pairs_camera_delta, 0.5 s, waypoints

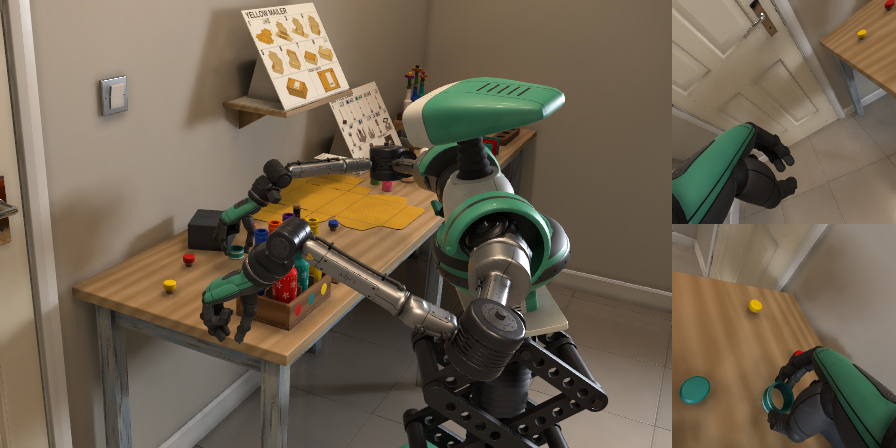R -256 64 1903, -5 93 36, -98 2 -20, 33, tips 15 22 124, 24 69 126, 6 70 125, -10 40 61, -21 40 55. L -174 182 1242, -5 93 36, 94 17 -30, 13, tips 15 -33 124, 24 -61 125, 6 -61 125, -10 -40 66, -21 -40 59. Base. Camera 822, 5 -93 -36

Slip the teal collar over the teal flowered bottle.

R: position x=+47 y=-91 z=-91 rotation rx=+0.2 ry=-0.2 rz=+0.1 grip=-14 thumb thumb_x=+2 thumb_y=+17 thumb_z=-4 index index_x=-1 index_y=-10 index_z=-2 middle middle_x=+0 middle_y=-7 middle_z=-2 ring ring_x=+0 ring_y=+1 ring_z=-4 little little_x=+0 little_y=+1 little_z=-3 | L: position x=+0 y=+1 z=+0 rotation rx=+0.4 ry=+0.4 rz=+0.3 thumb thumb_x=+0 thumb_y=+1 thumb_z=+0 middle middle_x=+1 middle_y=+1 middle_z=-1 ring ring_x=+0 ring_y=+0 ring_z=+0 little little_x=+0 little_y=+0 little_z=+0 | base forward=+0 left=+0 turn_left=+0.0
